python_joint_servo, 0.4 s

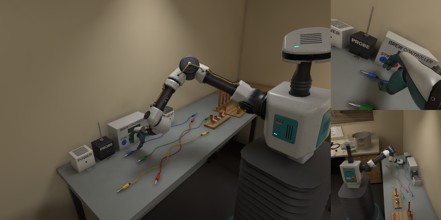R joints -32 128 96 -129 57 -38, 479 -570 58, 30 -24 -92, 13 -95 28, 43, tips 15 18 124, 24 75 125, 7 76 125, -10 40 66, -21 39 59. Torso joints 227. Base. Camera 875 294 661, -52 -75 -40, -81 59 -4
arm.servo_j([-0.555, 2.240, 1.684, -2.248, 0.987, -0.663])
arm.gripper.move(0.043)
arm.move_thumb(0.015, 0.018, 0.124)
arm.move_index(0.024, 0.075, 0.125)
arm.move_middle(0.007, 0.076, 0.125)
arm.move_ring(-0.010, 0.040, 0.066)
arm.move_little(-0.021, 0.039, 0.059)
torso.move(0.227)
base.move(0.000, 0.000, 0.000)

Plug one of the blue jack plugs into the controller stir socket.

arm.servo_j([-0.730, 2.304, 1.289, -1.598, 0.776, -1.276])
arm.gripper.move(0.028)
arm.move_thumb(0.015, 0.025, 0.124)
arm.move_index(0.024, 0.068, 0.125)
arm.move_middle(0.007, 0.067, 0.125)
